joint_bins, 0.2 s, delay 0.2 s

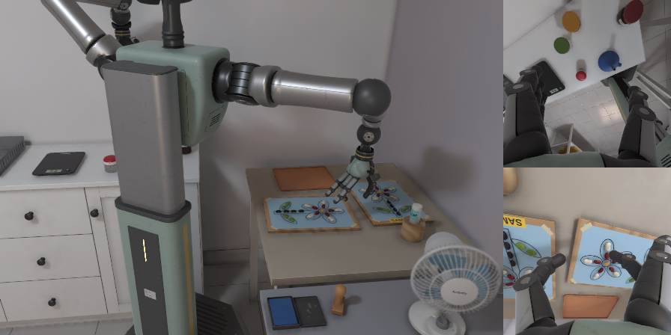R joints 62 98 -85 109 -70 0 -37, 298 -548 119, -6 5 -100, -73 68 7, 66, tips 0 -43 140, 23 99 132, 0 41 142, -23 103 129. L joints 13 134 -5 126 -70 41 -144, 341 442 427, 0 0 -100, 0 -100 0, 126, tips 0 76 145, 23 -74 147, 0 -74 147, -23 -74 147. Torso joints 775. Base. Camera -990 -733 839, 82 37 -44, 42 -91 1

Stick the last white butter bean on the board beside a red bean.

128 130 128 129 130 128 127 202 128 123 128 128 128 128 128 133 127 128 128 128 128 128 128 128 128 128 128 255 128 128 128 128 128 128 128 128 128 128 128 128 128 128 128 128
